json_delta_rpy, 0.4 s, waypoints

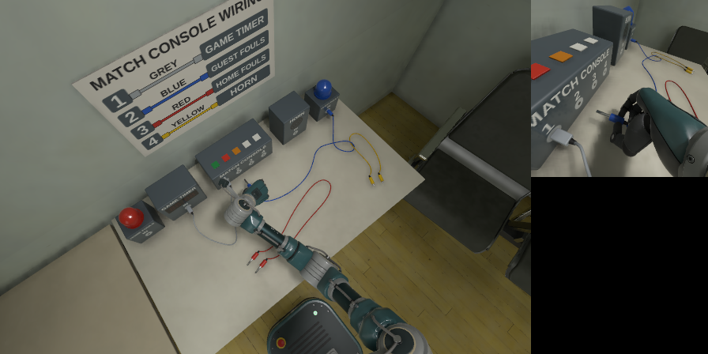R 679 -171 34, 41 0 -91, 2 -100 1, 3, tips 19 33 107, 18 58 108, 7 45 63, -10 43 56, -22 42 51. Base. Camera 330 -31 1042, 33 -19 -92, -60 -80 -4

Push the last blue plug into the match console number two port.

{"arm": {"position": {"x": 13.0, "y": 0.0, "z": -4.3}, "rotation": {"roll": 0.2, "pitch": 0.1, "yaw": -0.1}, "grip": 0.00, "thumb": {"thumb_x": 1.0, "thumb_y": 4.7, "thumb_z": -2.7}, "index": {"index_x": 0.9, "index_y": -5.1, "index_z": -2.4}, "middle": {"middle_x": 0.0, "middle_y": -0.2, "middle_z": 0.0}, "ring": {"ring_x": -0.1, "ring_y": 0.2, "ring_z": -0.2}, "little": {"little_x": 0.2, "little_y": 0.0, "little_z": -0.4}}, "base": {"forward": 0.0, "left": -0.1, "turn_left": 0.0}}
